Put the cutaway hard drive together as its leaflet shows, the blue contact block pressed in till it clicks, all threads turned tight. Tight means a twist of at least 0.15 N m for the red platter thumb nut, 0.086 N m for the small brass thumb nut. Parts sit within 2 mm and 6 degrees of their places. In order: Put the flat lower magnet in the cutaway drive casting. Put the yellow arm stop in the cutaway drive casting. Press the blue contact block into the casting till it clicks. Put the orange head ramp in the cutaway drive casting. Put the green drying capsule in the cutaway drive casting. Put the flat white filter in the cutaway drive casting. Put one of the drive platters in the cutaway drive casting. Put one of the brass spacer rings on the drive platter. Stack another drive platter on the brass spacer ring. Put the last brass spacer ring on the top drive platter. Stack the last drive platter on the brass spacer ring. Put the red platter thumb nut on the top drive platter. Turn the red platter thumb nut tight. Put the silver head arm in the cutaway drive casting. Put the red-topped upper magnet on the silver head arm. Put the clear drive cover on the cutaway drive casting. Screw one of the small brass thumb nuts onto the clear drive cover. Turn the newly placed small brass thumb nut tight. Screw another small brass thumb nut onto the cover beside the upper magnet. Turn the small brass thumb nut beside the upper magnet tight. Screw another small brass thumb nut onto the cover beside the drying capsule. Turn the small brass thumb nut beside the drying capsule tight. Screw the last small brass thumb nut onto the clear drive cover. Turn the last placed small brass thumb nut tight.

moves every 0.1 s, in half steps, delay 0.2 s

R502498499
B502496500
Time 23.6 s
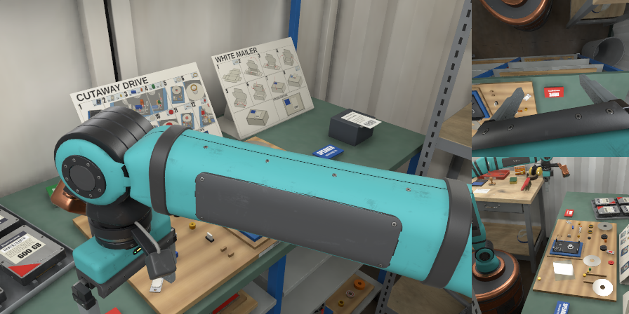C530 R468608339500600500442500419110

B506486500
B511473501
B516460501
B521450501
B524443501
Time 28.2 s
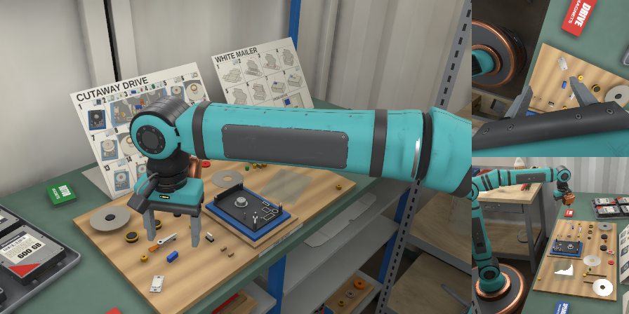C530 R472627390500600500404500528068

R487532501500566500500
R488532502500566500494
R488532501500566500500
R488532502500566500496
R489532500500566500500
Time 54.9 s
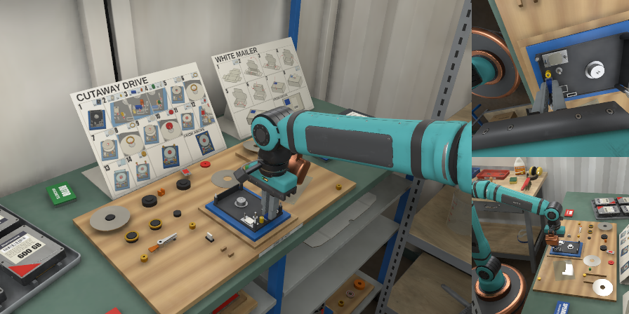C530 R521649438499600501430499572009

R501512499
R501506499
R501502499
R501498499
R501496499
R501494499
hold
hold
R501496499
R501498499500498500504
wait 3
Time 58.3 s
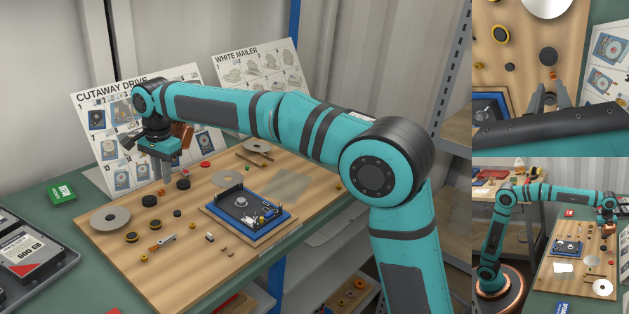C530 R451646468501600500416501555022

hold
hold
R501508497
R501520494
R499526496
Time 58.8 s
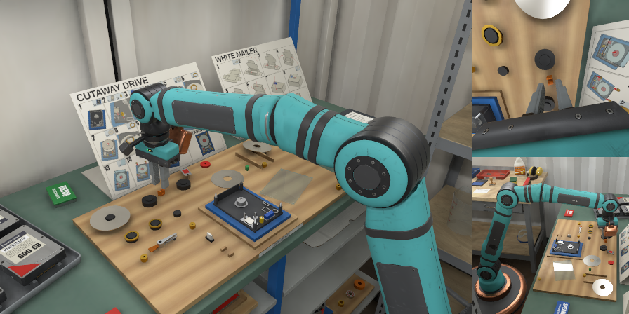C530 R451648468500600500416500555022

R501522497
R502516499
hold
R502502499
R502498499501500502494
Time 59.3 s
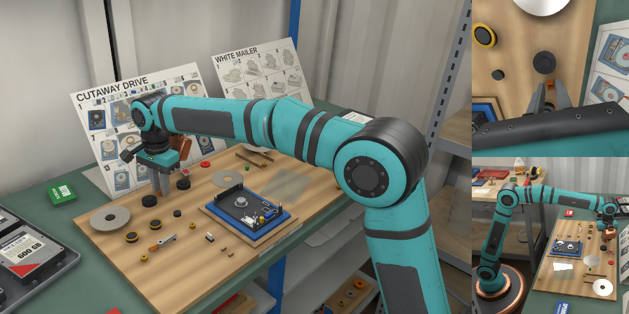C530 R451653468500600500416500555022

hold
R502498499500500500494
hold
R502498499500500500496
hold
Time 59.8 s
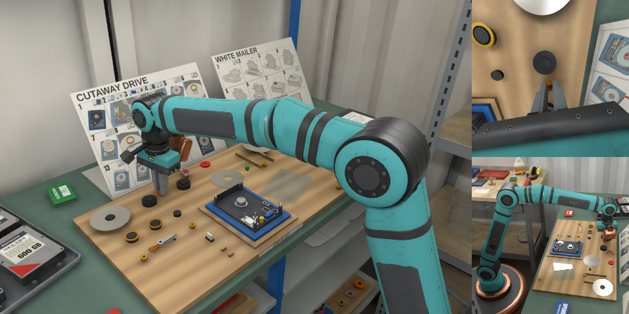C530 R451653468500600500416500555012

R502496499
R502486499
R502470499
R503444498
R513426494500494500500
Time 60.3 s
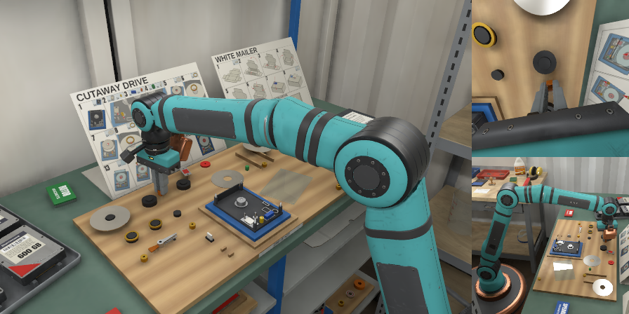C530 R451652468500600500416500555011

R542428484500476500500
R578444473500458500500
R605468465500442500500
R616484460500438500500
R617494459500434500500
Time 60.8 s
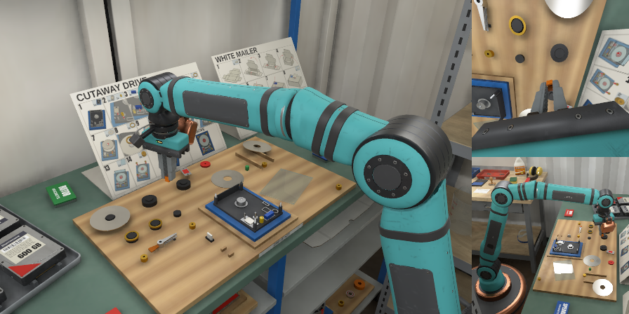C530 R462639464499600500407499536011

R618496460500436500500
R617494460500434498500
R618494461500436498500
R618496461500434498500
R617496458500436500500
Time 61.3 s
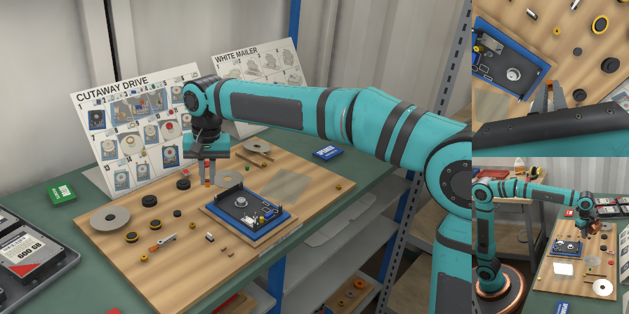C530 R489638456500600500401500485011

R617496459500434500500
R614500461500436500500
R603518466500444500500
R583536472501456498500
R550544483501472498500
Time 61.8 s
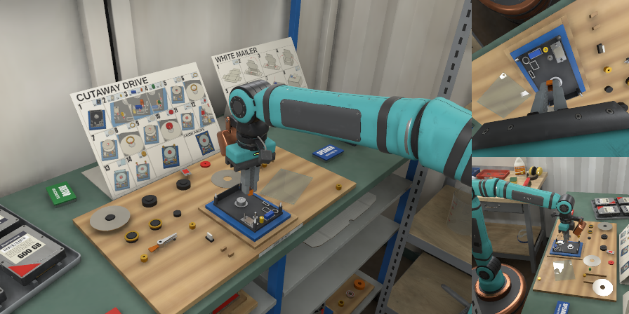C530 R514639447499600500420499440011

R522538493
R506524497
hold
hold
hold
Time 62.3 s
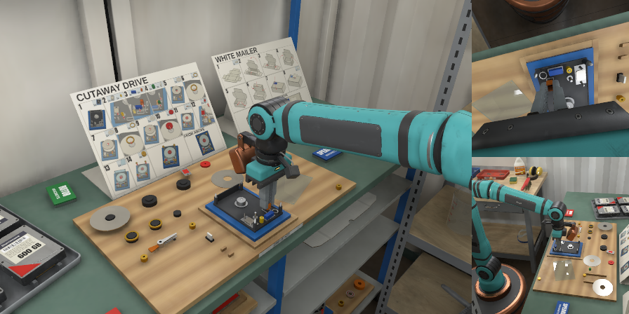C530 R520647445500600500428500430011

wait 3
R499502499
R499504499500498500500
R500506500
R501504499
hold
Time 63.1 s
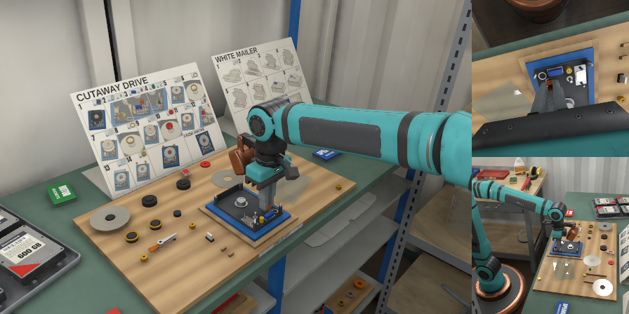C530 R520647445500600500429500430011

R501504499
R501504499
R501504499
hold
hold
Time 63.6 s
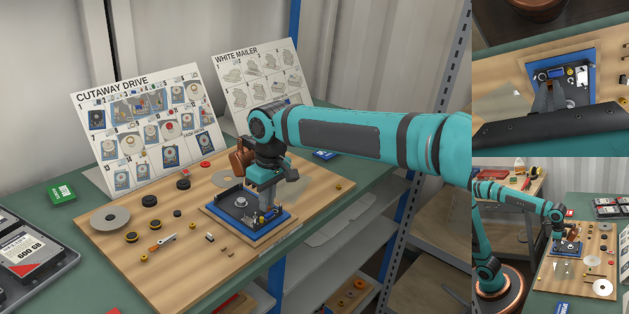C530 R520649445500600500429500430011

R501500499500500500510
R501500499500500500504
R500490500
R500468503
R497456523
R492460559
R486476595500500500507
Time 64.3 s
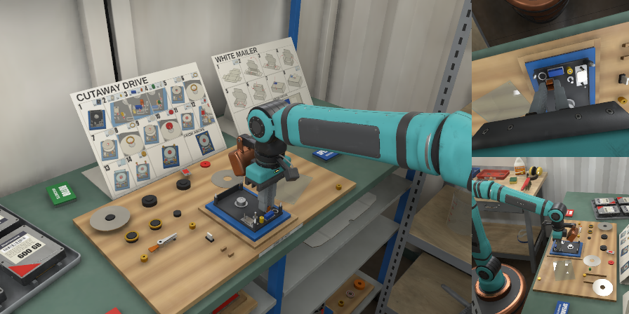C530 R520646446500600500429500430015

R482496616
R482506622
R482512622
R482512622501502501500
R483512623
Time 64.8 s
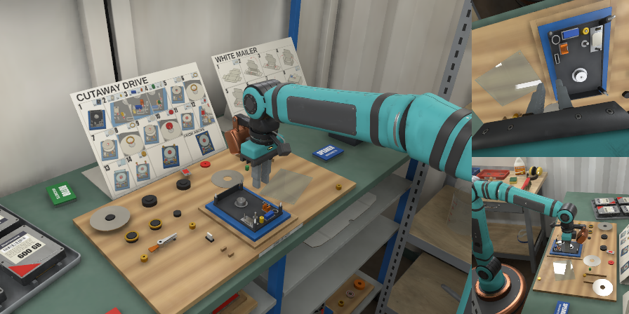C530 R517643468500600500429500430022

R483510618
R484510606
R486512581
R491514553
R496512524
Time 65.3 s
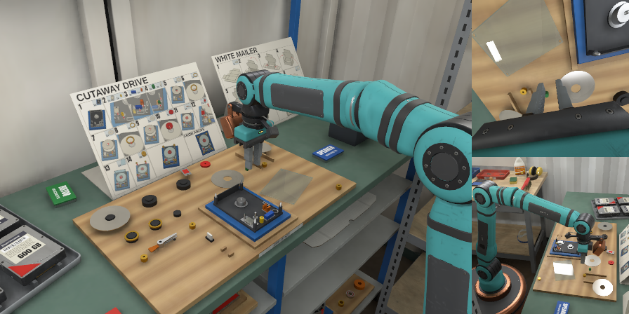C530 R512646494499600499428499431022

R499506507
hold
hold
hold
hold
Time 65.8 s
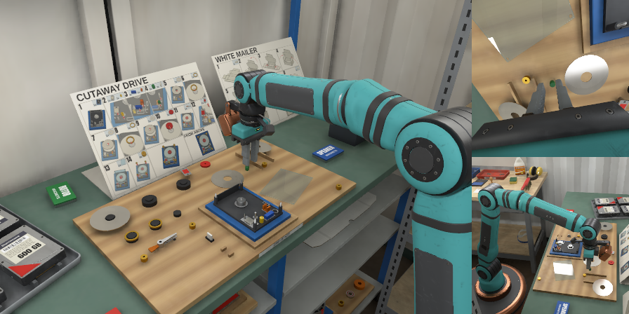C530 R512649500499600500428500431022

hold
R498496496
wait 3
R500508497
R498518496
R498522496
R498516496
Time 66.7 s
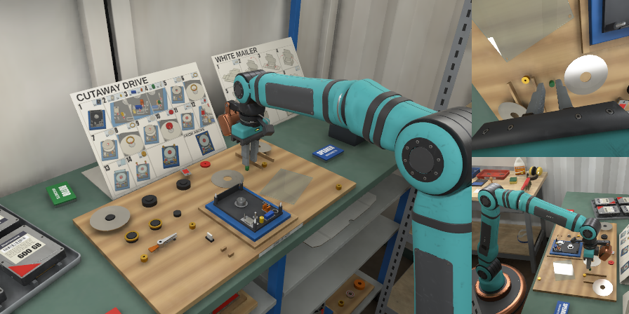C530 R511649499499600500428500431022

R500510497
R500506497
hold
hold
R500496497500500500494
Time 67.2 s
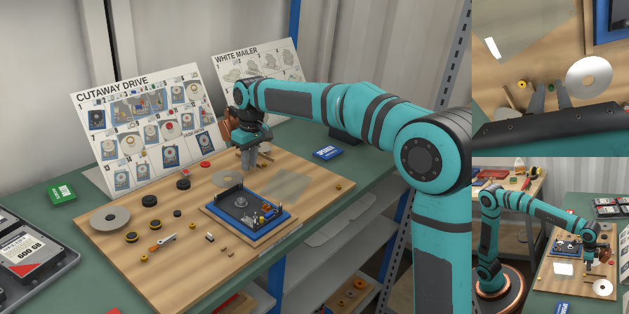C530 R511653499499600500428500431022

hold
R500496497500500500494
R501498499
R501498499500500500496
hold
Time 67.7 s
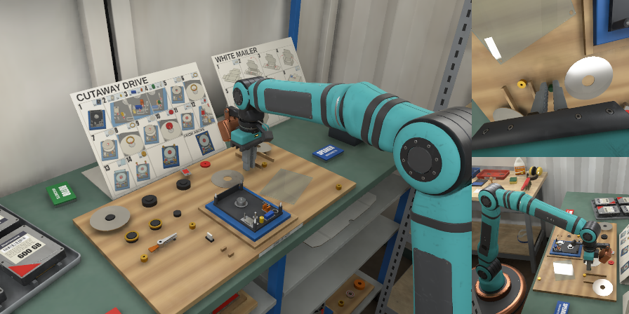C530 R511653499500600500428500431011

R500496497
R500486497
R501474493500498500500
R508462474500492500500
R516456449500482500500
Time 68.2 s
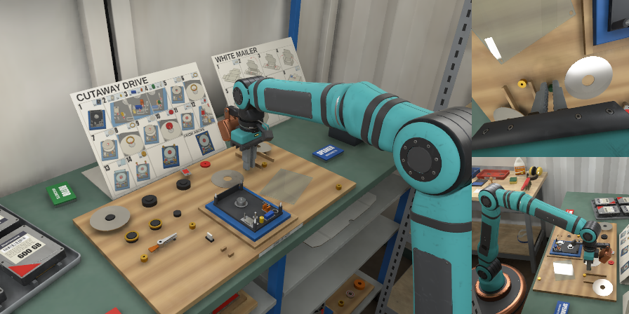C530 R511651499500600500428499430010

R524458416501470499500
R530464395501462499500
R533474382500456500500
R535478381498456501500
R536478379498456501500
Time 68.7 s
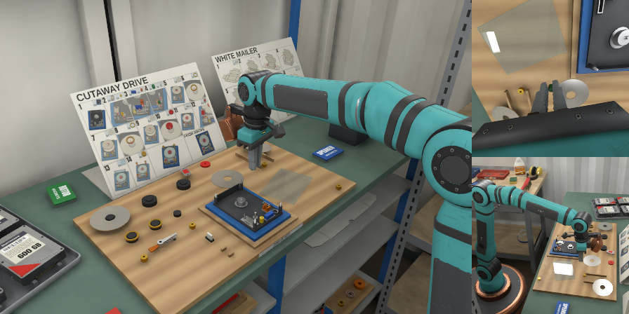C530 R516644482500600501446501416010

R535478380500456500500
R534478378500454500500
R534484382500456500500
R531496395498462501500
R527512412498468500500
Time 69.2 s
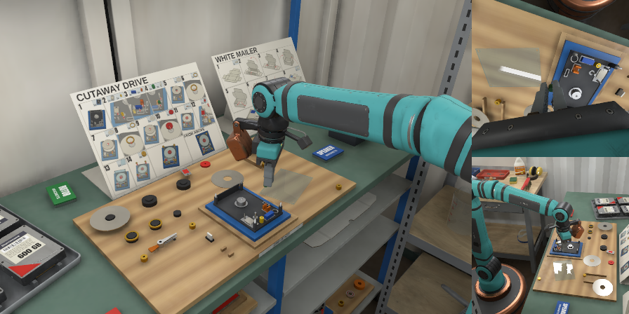C530 R524640455500600501478501402010

R515524445498480498500
R507526475
R502518494
R502510500
hold
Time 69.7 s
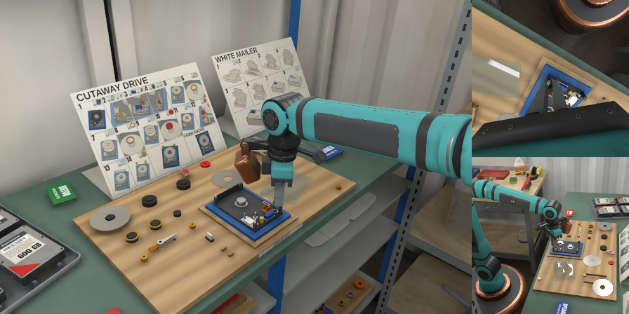C530 R527644443500600500493500400010

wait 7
R502498500
hold
hold
hold
R502502498
R502506498
R502510498
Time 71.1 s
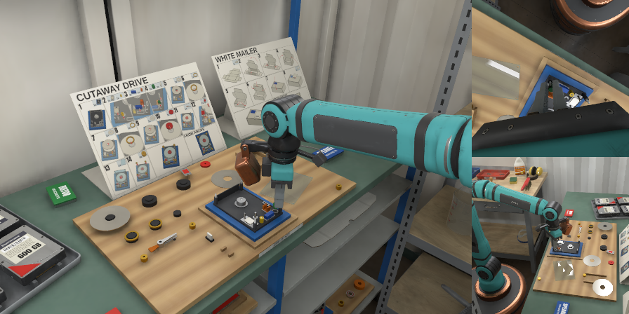C530 R527644444500600500493500400010

R500512498
R500510498
R500512498
R500514498
R500516498
R500518498
R500520498
R500520498500500502500
hold
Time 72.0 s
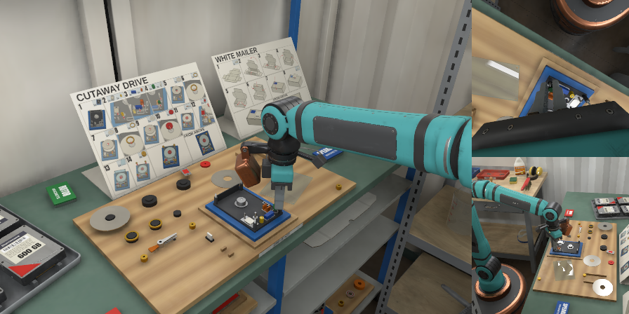C530 R528645444501600500493500400010

hold
hold
R502498498
R502490498
R502482498
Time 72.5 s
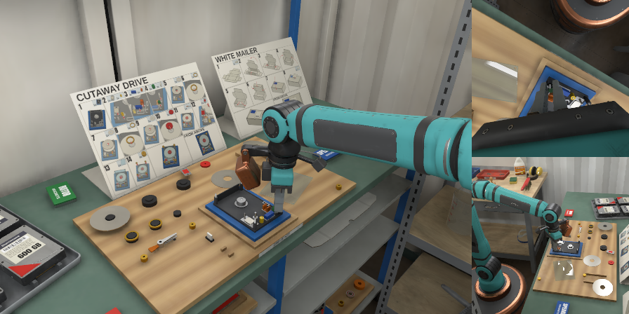C530 R527647444500600500493500400011

R502478498
R502482500
hold
hold
hold
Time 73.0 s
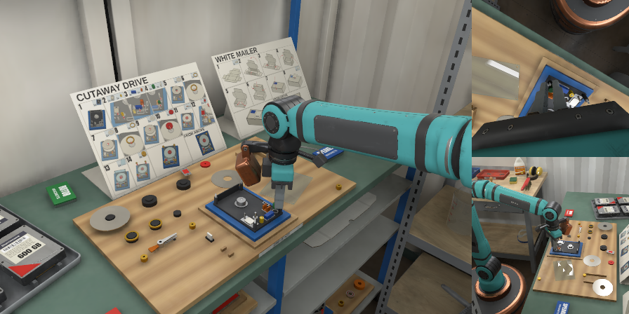C530 R527644444500600500493500400011

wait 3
R502502498
R502506496
R502512496
R502512498
R502510500
R502508500
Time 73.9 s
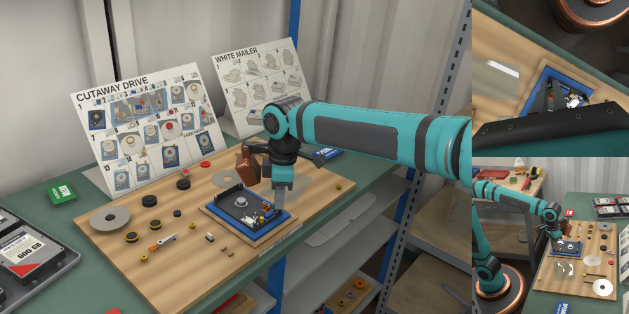C530 R528646443500600500493500400011

hold
R502504498
R502504498
hold
R500502498
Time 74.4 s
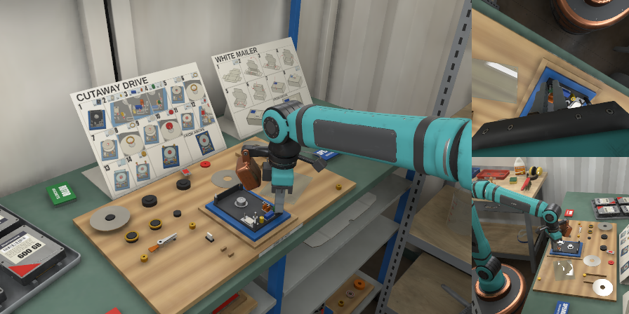C530 R528648444500600500493500400011

hold
hold
R500500498500500500510
R500500498500500500504
R500490498
R500472498500498500500
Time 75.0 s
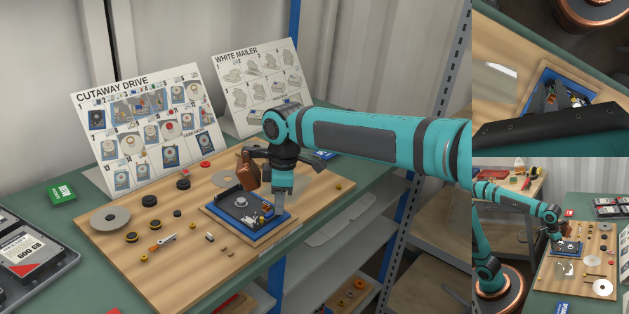C530 R528649443500600500493500400019

R483456489500488500500
R454452477500472500500
R424462464500454500511
R406476456500442500500
R397488451500438500500
